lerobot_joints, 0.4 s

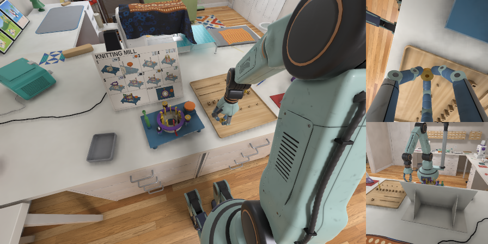R joints 17 15 119 6 37 -15, 372 -117 63, -1 1 -100, 99 -12 -1, 21, tips 0 -18 146, 16 9 147, -17 10 147. Torso joints 154. Camera 49 189 642, 53 -16 -83, -30 -96 0
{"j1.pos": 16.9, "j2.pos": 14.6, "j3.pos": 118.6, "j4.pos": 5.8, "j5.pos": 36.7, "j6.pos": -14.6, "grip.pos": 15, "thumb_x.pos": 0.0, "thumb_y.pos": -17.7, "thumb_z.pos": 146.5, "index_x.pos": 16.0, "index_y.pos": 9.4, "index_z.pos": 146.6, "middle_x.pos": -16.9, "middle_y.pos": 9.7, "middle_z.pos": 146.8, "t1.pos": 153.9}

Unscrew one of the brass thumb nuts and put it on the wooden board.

{"j1.pos": 17.1, "j2.pos": 18.5, "j3.pos": 119.0, "j4.pos": 6.7, "j5.pos": 32.0, "j6.pos": -15.7, "grip.pos": 4, "thumb_x.pos": 0.0, "thumb_y.pos": -7.9, "thumb_z.pos": 142.1, "index_x.pos": 2.2, "index_y.pos": 2.4, "index_z.pos": 139.8, "middle_x.pos": -1.1, "middle_y.pos": 1.4, "middle_z.pos": 138.8, "t1.pos": 153.9}
